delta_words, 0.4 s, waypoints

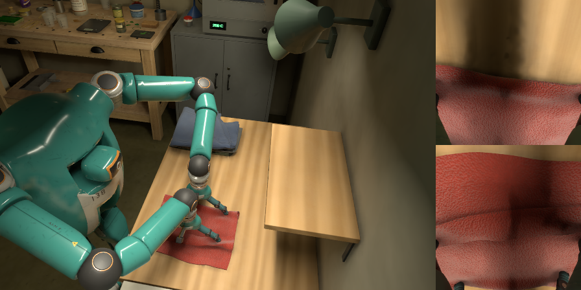R -73 976 626, 1 99 14, -98 -2 22, 126, tips 0 -102 126, 12 103 128, -12 103 128. L -46 981 735, -2 100 -1, 98 1 -18, 126, tips 0 102 125, 12 -103 128, -12 -102 128. Base. Camera 1783, 2 66 75, 100 -3 0

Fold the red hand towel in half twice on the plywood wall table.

R down 4 near 1 tipaway 0t500499499i500499501m500500500 L left 1 down 5 away 1 tipleft 1t500497502i500499498m500498498 B500500500
